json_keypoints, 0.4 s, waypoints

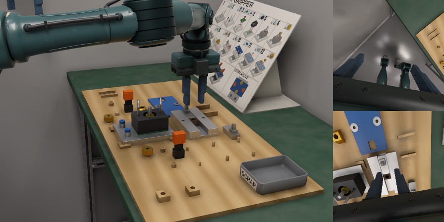R 570 -356 75, 0 0 -100, 82 -58 0, 28. L 490 169 255, 0 0 -100, 0 -100 0, 110. Base. Camera -305 -877 484, 75 52 -40, 57 -82 1
{"right": {"points": [570.3, -356.5, 195.5, 550.5, -342.5, 75.5, 589.8, -370.4, 75.5]}, "left": {"points": [489.5, 169.3, 374.5, 489.6, 104.4, 254.5, 489.4, 234.4, 254.6]}, "base": [0.0, 0.0, 0.000]}

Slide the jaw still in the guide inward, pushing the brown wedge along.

{"right": {"points": [572.4, -337.4, 194.1, 552.6, -323.1, 74.1, 591.9, -351.0, 74.0]}, "left": {"points": [489.4, 169.2, 374.7, 489.6, 104.2, 254.7, 489.3, 234.2, 254.6]}, "base": [-0.1, 0.0, 0.000]}
